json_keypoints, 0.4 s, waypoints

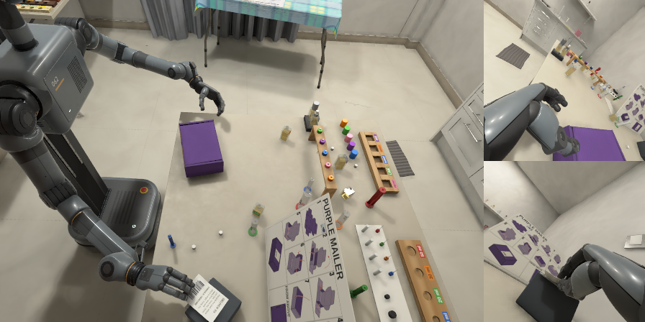R 576 -564 87, 84 -24 -49, 47 -14 87, 0, tips 17 43 122, 24 55 124, 6 56 124, -13 53 120. L 578 160 101, 13 -95 -29, -92 -23 32, 66, tips 17 -5 123, 27 -88 125, 6 -88 124, -16 -89 121. Base. Camera 684 -749 941, 3 60 -80, 100 3 6
{"right": {"points": [475.7, -535.1, 146.2, 571.5, -562.7, 78.6, 580.9, -565.5, 96.0], "thumb": [16.8, 42.8, 122.1], "index": [24.2, 55.0, 124.4], "middle": [5.6, 56.0, 124.3], "ring": [-13.1, 53.3, 120.4]}, "left": {"points": [561.4, 273.9, 135.0, 537.8, 150.2, 114.4, 617.2, 169.8, 86.9], "thumb": [16.6, -5.2, 123.5], "index": [27.3, -87.8, 124.9], "middle": [5.6, -88.0, 124.5], "ring": [-16.3, -88.5, 121.2]}, "base": [0.0, 0.0, 0.000]}

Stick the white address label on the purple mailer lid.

{"right": {"points": [453.0, -518.7, 194.6, 548.8, -546.2, 127.1, 558.2, -549.0, 144.5], "thumb": [17.7, 47.1, 120.9], "index": [24.1, 50.1, 123.1], "middle": [5.6, 53.5, 123.0], "ring": [-13.3, 53.6, 120.1]}, "left": {"points": [560.1, 274.4, 135.8, 536.6, 150.8, 115.3, 616.1, 170.3, 87.9], "thumb": [16.8, -5.0, 123.5], "index": [27.7, -87.9, 124.9], "middle": [5.6, -88.2, 124.5], "ring": [-16.3, -88.1, 120.4]}}
